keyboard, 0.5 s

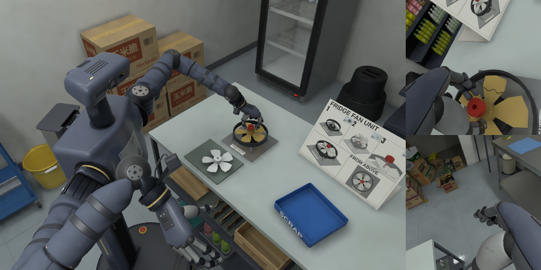R -1 642 353, 73 66 18, 10 16 -98, 96, tips 15 -12 123, 21 106 124, 4 106 125, -13 107 122, -28 104 102. L 199 1055 1151, -1 100 0, -100 -1 0, 39, tips 15 -20 124, 24 -74 125, 6 -74 125, -10 -41 65, -22 -40 58. Base. Camera 1961, -3 69 72, 100 4 0

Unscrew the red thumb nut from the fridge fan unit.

L> d1 e31 little 1 1 1
